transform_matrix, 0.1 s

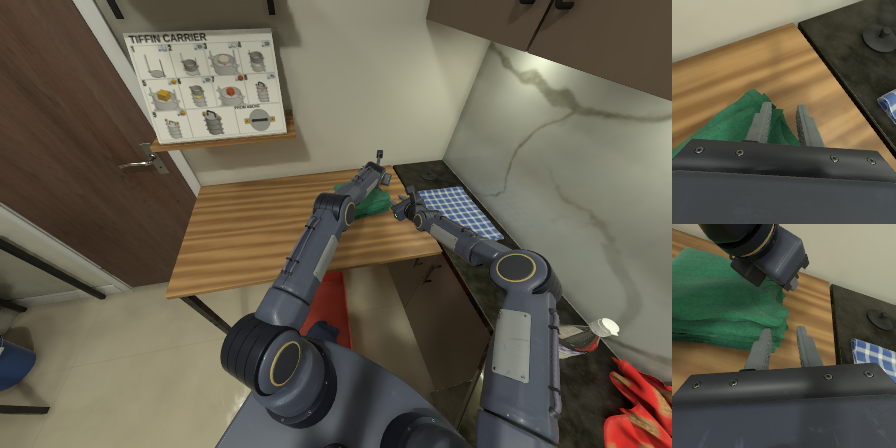R 752 147 97, 67 61 -41, 74 -59 32, 30. L 864 262 79, 74 9 -67, 12 -99 0, 30. Base. Head 29 49. Camera 44 38 719, 58 32 -75, 48 -88 0
right matrix: 0.051 0.739 0.672 0.752 0.520 -0.594 0.614 0.147 0.852 0.318 -0.415 0.097; gripper: 0.030
left matrix: 0.666 0.124 0.736 0.864 0.085 -0.992 0.091 0.262 0.741 0.002 -0.671 0.079; gripper: 0.030
base: 0.000 0.000 0.000
head: 0.500 0.850

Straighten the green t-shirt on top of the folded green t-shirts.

right matrix: 0.049 0.739 0.671 0.752 0.520 -0.593 0.615 0.147 0.852 0.320 -0.414 0.097
left matrix: 0.665 0.124 0.736 0.861 0.084 -0.992 0.091 0.262 0.742 0.002 -0.670 0.090
head: 0.502 0.850
